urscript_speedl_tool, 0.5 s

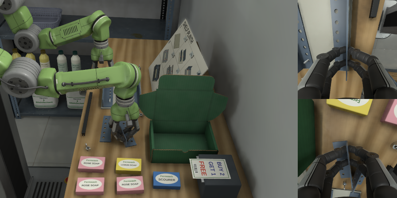R -39 758 769, 0 100 -1, -97 0 -26, 0, tips 18 -5 145, 18 7 146, -18 11 143, -18 -2 144. L -152 752 1130, 6 100 -2, -100 5 -7, 0, tips 18 5 146, 18 -7 147, -18 -7 146, -18 5 146. Base. Camera 791, 4 61 79, 100 -6 0

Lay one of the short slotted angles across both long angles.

speedl(in_tool([0.037, -0.001, -0.085, 0.00, 0.00, 0.00]), a=5) # right
rq_move(255) # right
set_thumb([0.000, 0.000, 0.000]) # right
set_index([0.000, 0.000, -0.002]) # right
set_middle([0.000, 0.000, 0.000]) # right
set_ring([0.000, 0.000, 0.000]) # right
speedl(in_tool([0.000, 0.001, -0.001, 0.00, -0.01, 0.00]), a=5) # left
rq_move(255) # left
set_thumb([0.000, 0.055, 0.035]) # left
set_index([0.000, -0.082, 0.059]) # left
set_middle([0.000, -0.074, 0.055]) # left
set_ring([0.000, 0.072, 0.050]) # left
set_base([0.000, 0.000, 0.000])
